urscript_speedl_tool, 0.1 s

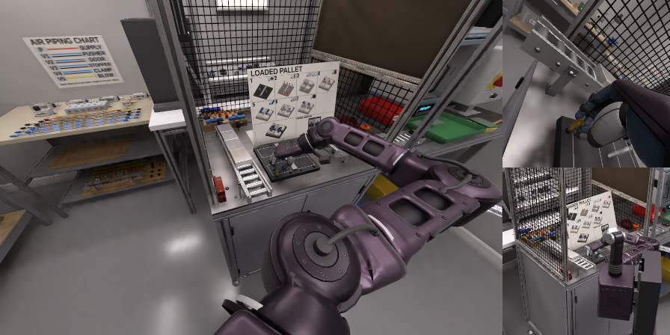R 90 400 418, -20 98 4, -97 -21 10, 4, tips 13 29 104, 20 48 105, 6 44 105, -9 36 47, -19 35 43. Base. Head -60 43. Camera 449, 0 68 73, 100 0 0

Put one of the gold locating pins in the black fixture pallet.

speedl(in_tool([-0.001, 0.001, 0.008, 0.00, 0.00, 0.00]), a=5)
rq_move(255)
set_thumb([0.000, 0.000, 0.000])
set_index([0.000, 0.000, 0.000])
set_middle([0.000, 0.000, 0.000])
set_ring([0.000, 0.000, 0.000])
set_little([0.000, 0.000, 0.000])
set_base([0.000, 0.000, 0.00])
set_head([0.00, 0.00])
